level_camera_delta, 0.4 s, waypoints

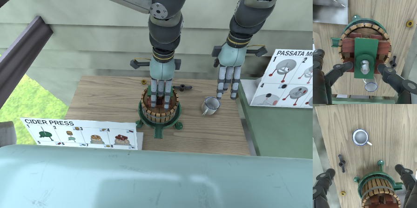R 245 392 334, 8 100 -3, -6 -3 -100, 118, tips 0 -69 145, 23 102 129, 0 67 147, -23 103 129. L 16 401 293, -2 100 1, 5 -1 100, 48, tips 0 34 145, 23 -82 144, 0 -31 146, -23 -88 141. Base. Camera 697, 0 88 48, 100 0 0

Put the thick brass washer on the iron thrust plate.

R500500500500500500499t500500500i500500500m500500500r500500500 L500494500500500500512t500505500i500482488m500494500r500487489 B500500500
